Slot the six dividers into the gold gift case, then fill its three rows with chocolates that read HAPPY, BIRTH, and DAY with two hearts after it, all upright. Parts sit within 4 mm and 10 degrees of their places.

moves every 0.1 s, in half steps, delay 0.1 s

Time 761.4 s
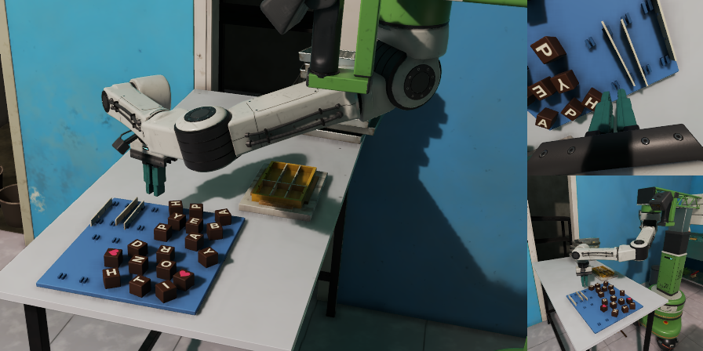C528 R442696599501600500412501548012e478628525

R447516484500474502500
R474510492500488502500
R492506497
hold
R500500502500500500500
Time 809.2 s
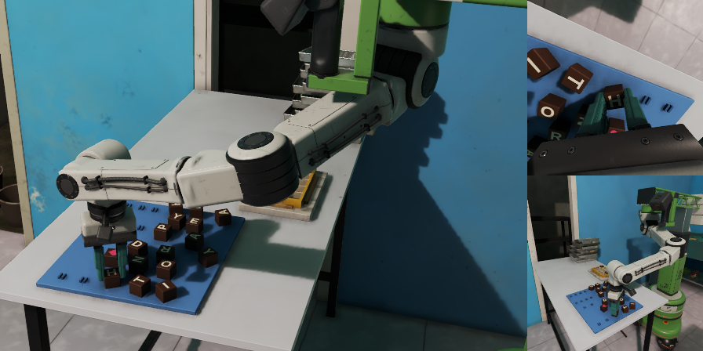C528 R434702527500600500405500468029e502623486

R500468500
R504450504500502500500
R513442515502510500500
R531448536502526500500e509492491
R554466562500544498500
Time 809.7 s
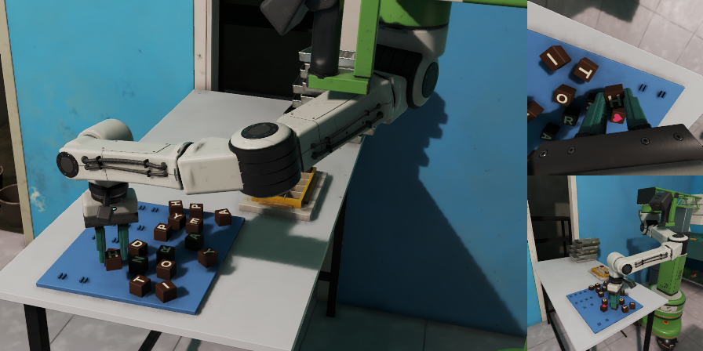C528 R435692529499600500404499473029e503618485

R574484588500560498500
R585494600500572500500
R591500607500576500500e481494517
R592500609500578500500e470492528
R592500609500578498500e463498535
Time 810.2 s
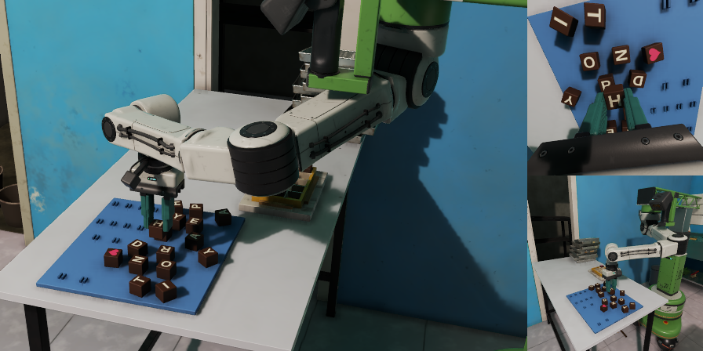C528 R456689554499600500405499532029e502618485

R592500609500576498500e454500549
R592500609500576498500e448500560
R590498609500576500500e443500572
R590500609500576500500e440504586
R592500609500576498500e439504600
